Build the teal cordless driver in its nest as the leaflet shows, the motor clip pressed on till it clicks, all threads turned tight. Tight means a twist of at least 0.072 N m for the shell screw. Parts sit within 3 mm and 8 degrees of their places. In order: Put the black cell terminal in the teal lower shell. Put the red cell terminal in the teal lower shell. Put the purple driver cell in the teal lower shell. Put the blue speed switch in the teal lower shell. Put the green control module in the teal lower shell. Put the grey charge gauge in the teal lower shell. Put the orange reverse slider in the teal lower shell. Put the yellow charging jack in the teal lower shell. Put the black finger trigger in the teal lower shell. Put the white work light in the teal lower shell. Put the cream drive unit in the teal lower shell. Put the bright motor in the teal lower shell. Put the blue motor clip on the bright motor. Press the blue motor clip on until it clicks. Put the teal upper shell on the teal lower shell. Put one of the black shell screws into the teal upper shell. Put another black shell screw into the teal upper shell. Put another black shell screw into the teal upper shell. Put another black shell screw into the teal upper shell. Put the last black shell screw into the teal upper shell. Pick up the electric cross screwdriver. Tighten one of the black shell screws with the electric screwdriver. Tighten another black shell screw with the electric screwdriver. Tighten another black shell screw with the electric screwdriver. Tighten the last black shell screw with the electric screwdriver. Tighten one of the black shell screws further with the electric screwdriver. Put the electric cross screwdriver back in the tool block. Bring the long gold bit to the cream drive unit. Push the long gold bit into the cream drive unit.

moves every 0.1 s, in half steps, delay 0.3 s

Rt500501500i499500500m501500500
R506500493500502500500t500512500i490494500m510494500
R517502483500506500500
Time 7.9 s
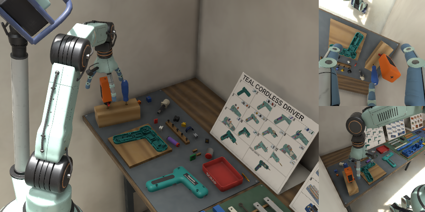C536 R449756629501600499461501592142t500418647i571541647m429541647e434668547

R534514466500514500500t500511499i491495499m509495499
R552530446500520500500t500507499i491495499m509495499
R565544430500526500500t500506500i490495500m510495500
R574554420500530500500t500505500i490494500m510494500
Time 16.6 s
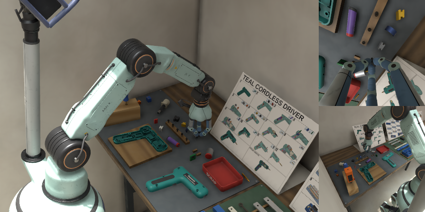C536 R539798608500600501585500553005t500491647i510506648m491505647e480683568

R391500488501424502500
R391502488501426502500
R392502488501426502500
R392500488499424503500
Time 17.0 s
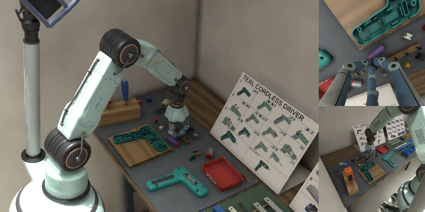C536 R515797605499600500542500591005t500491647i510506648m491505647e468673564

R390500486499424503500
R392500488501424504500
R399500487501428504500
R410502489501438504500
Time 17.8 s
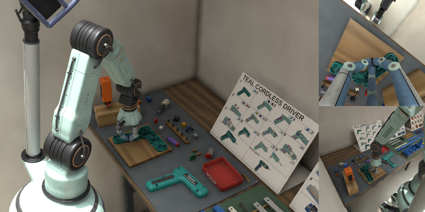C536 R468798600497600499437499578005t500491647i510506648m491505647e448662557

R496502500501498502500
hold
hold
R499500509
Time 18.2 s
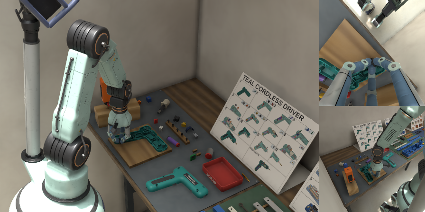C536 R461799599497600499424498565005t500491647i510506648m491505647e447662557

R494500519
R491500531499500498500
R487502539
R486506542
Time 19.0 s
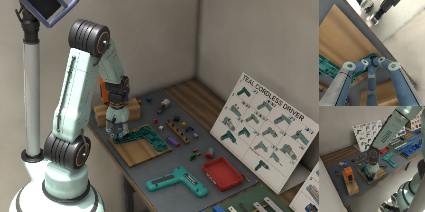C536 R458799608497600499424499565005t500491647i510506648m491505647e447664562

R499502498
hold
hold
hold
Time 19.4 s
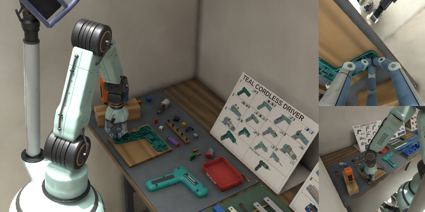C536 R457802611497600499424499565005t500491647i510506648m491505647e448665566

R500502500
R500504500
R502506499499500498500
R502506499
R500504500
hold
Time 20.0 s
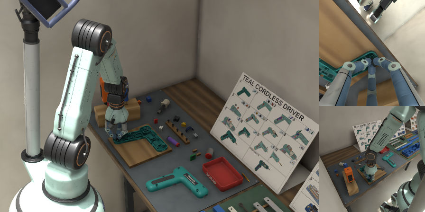C536 R457803611497600499424498565005t500491647i510506648m491505647e448666567

R500502500
hold
R500502500
R500500500
hold
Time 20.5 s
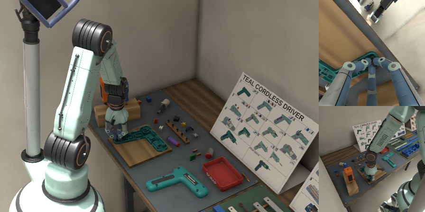C536 R458804611498600499424499565005t500491647i510506648m491505647e448666568

Rt500499499i498498498m501499499
hold
Ri496497497m503499499
Rt500501499i494496497m504499499
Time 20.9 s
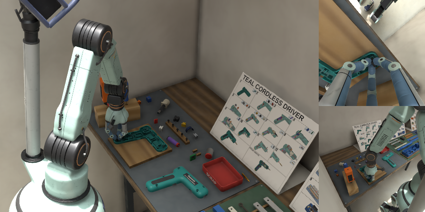C536 R458804610498600499424499565005t500491647i510506647m491505647e448666568

R500496500t500502499i493496496m506499499
R499490498t500504499i491496496m507500498
R500482496
R500476489
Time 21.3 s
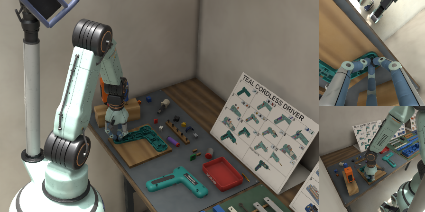C536 R458804610498600499424499565007t500489647i510505647m490505647e448666568

R503478480t500501500i498500500m501500499
R510490470t500502500i496499499m501499498
R512498465i495499498m502499497
R512500465t500503498i493497496m503499496
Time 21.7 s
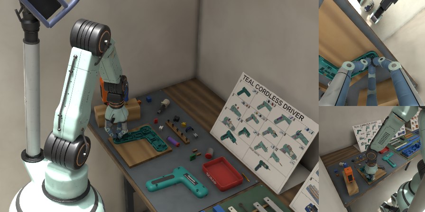C536 R458800609498600499424499565006t500489647i510505647m491505648e447664564

R510500470t500504498i492496495m505499496
R507500480t500504497i491495494m506499497
R505502490
hold
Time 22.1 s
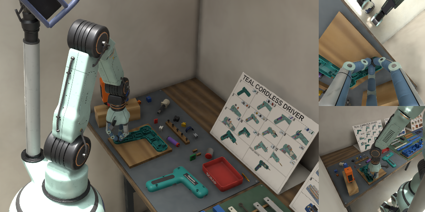C536 R460799602498600499424499565006t500490647i510506647m490505646e446662559

R500500500
hold
hold
R497500508498498501500
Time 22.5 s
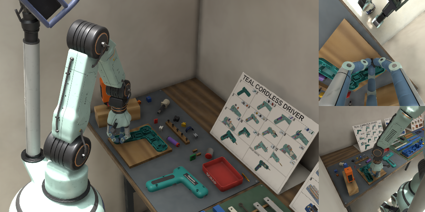C536 R461799600498600499424499565005t500490646i509506646m490505646e446662557

R494500517
R490500530500496500500
R486502537501494502500
R487506539
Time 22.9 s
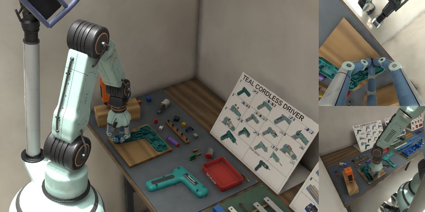C536 R460799601498600498424499565005t500490646i509506646m490505646e446662558

R489512534498496501500
R493514520
R496514506
R500508500
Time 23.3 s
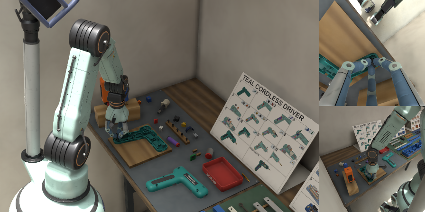C536 R458800608497600498422499562005t500490646i509506646m490505646e447664563

hold
R500502500
hold
hold
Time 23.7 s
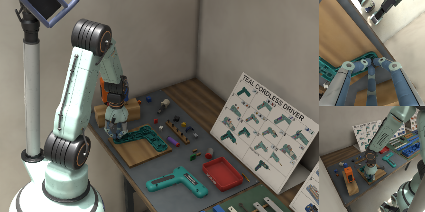C536 R457802610497600497421500562005t500490646i509506646m490505646e448666567

R500502500
R500504500
R500504500
R500504500
R500504500
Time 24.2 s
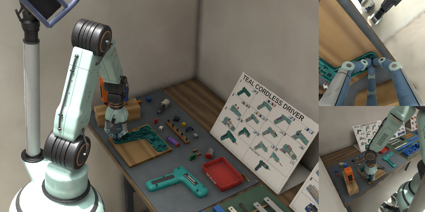C536 R457803610497600497421499562005t500490646i509506646m490505646e448666567

hold
R500502500
R500502500
R500502500
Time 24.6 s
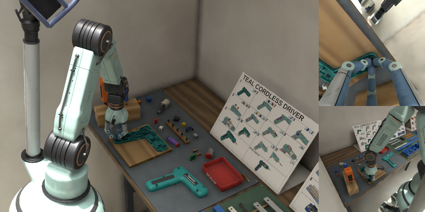C536 R457804610497600497421499562005t500490646i509506646m490505646e448666568

hold
R500502500
hold
R500502500
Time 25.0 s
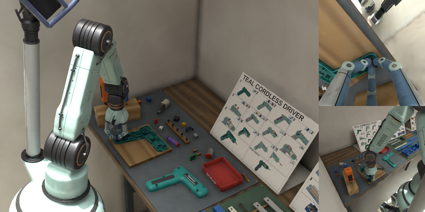C536 R457804610497600497421499562005t500490646i509506646m490505646e448666568

R500502500
R500502500
R500502500
R500504500
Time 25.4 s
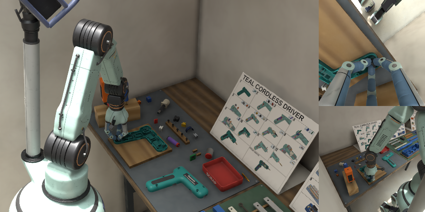C536 R457804610497600497421499562005t500490646i509506646m490505646e448666568

hold
R500502500
hold
hold
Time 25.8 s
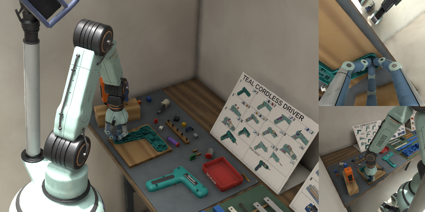C536 R457805610497600497421499562005t500490646i509506646m490505646e448667569

Rt500494501i504502500m498501500
Rt500491501i507504500m496502500
Rt500488501i507505499m495503500
Rt500488502i508506500m497502500
Rt500490503i502502500m501500500
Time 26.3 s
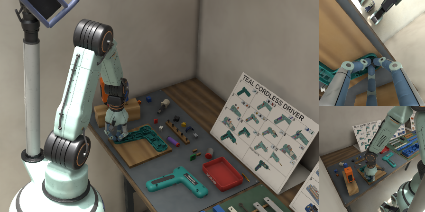C536 R457805610497600497421499562008t500488646i511507646m489505645e449667569

Rt500493505i498498501m502499500
Rt500497505i495497501
Rt500502504
Rt500502504i497498500
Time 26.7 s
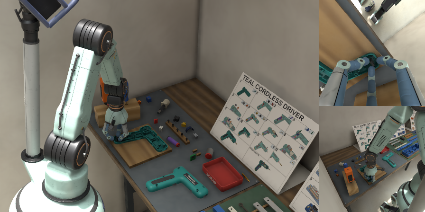C536 R457805610497600497421499562019t500484645i517511646m486507645e448667569

Rt500502502
Rt500499500
Rt500496498
Rt500491499i501499500m501500501
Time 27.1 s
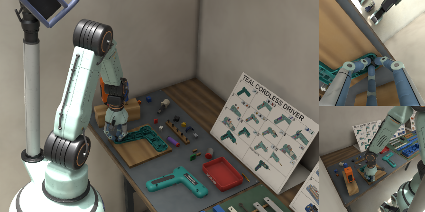C536 R457805610497600497421499562011t500489649i513508647m488506645e448667569

Rt500487500
Rt500484503i501500500
Rt500483506
Rt500488507
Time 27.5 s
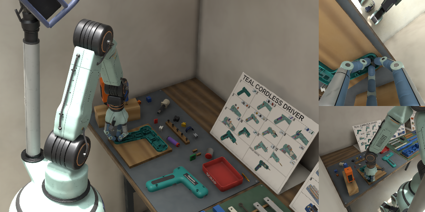C536 R457805610497600497421499562011t500487646i512508647m488506646e449667569

Rt500496505
Rt500500504
Rt500500504
Rt500497504
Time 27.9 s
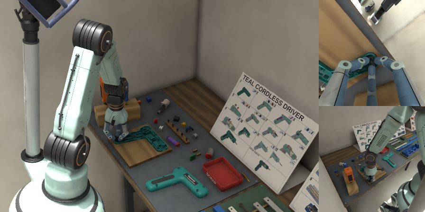C536 R457804610497600497421499562013t500484647i513508647m488506646e448667569

Rt500493504
Rt500488502
Rt500487500
Rt500490499i501500501
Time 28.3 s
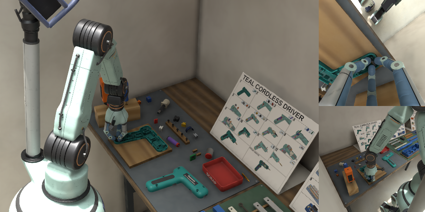C536 R457805610497600497421499562010t500489650i513508646m489506646e448667569

Rt500490498
Rt500488500i500499500
Rt500487503i499500499
R502500499t500490507
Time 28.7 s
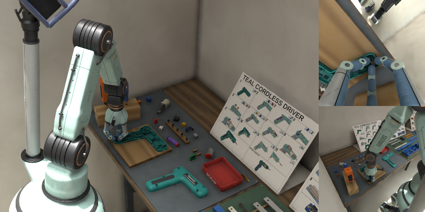C536 R457805610497600497421499562013t500486647i514508647m489506646e448667569

R502494499t500504504
R502490499t500508502
R505484502501502502500t500509501
R507482506t500505499
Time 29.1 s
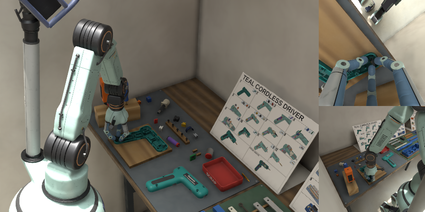C536 R457804610497600497421500562016t500481648i513508646m489506646e448667569

R503488503500502500500t500500498
Rt500498498
hold
hold
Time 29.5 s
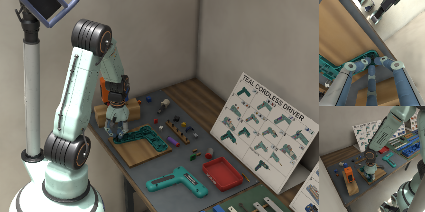C536 R458801611496600498422499562010t500489649i513508646m489506646e448665566

R504498505500502500500t500499499
R511494511500504500500
R524490523499508498500
R537488535499514498500
R551488545501520497500
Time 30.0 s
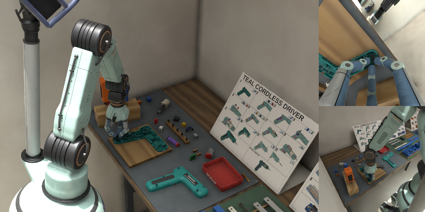C536 R458801611497600497423499563012t500487647i513508646m489506646e448665566

R560492552501522497500
R564496555501524497500
R564498557502524499500
R564498557502524499500
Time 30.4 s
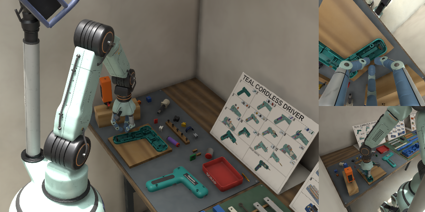C536 R466798618498600498429500571012t500486646i513508646m489506646e450667568

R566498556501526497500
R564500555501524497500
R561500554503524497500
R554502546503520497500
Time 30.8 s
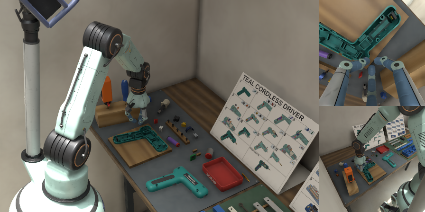C536 R480798630498600498443500582012t500486646i513508646m489506646e456673575

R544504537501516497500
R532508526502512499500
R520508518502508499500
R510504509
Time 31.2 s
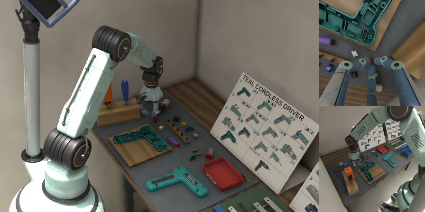C536 R494798642499600500459500591012t500486646i513508646m489506646e462680582

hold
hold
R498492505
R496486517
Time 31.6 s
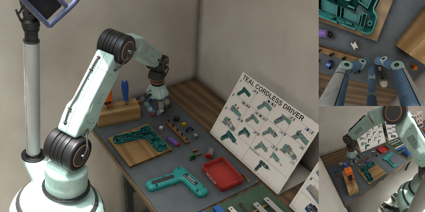C536 R499799646500600500465500594012t500486646i513508646m489506646e464684585

R492490540
R488496558
R486502563
R487506556
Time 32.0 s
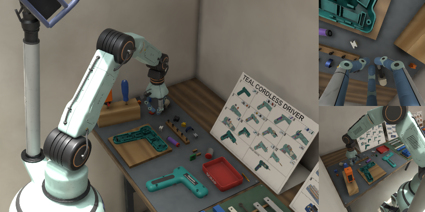C536 R498798647500600500465500594012t500486646i513508646m489506646e464684585

R490506542
R495504526
R498502511
hold
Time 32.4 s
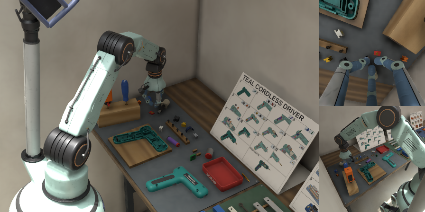C536 R496798660500600500465500594012t500486646i513508646m489506646e463690593

hold
hold
R500490500
R500478500
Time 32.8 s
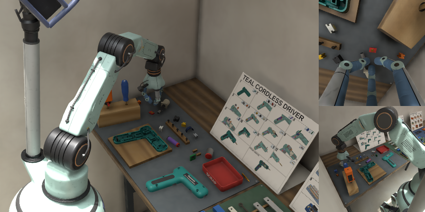C536 R495798664500600500465500594012t500486646i513508646m489506646e463692595

R500464500
R500458500
R500464500
R500478500
